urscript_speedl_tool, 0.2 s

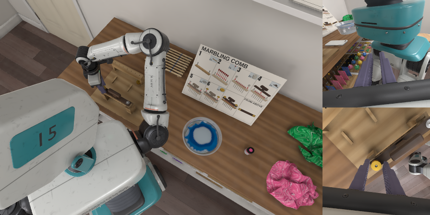R -301 870 482, 0 100 0, 20 0 -98, 34. L -428 899 165, 93 25 -26, -27 -1 -96, 17. Base. Camera 993, 0 92 39, 100 0 0

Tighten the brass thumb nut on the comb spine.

speedl(in_tool([0.000, 0.000, 0.000, 0.00, 0.00, -1.30]), a=5) # right
rq_move(187) # right
speedl(in_tool([0.000, 0.000, 0.000, 0.00, 0.00, 0.00]), a=5) # left
rq_move(220) # left
set_base([0.000, 0.000, 0.00])
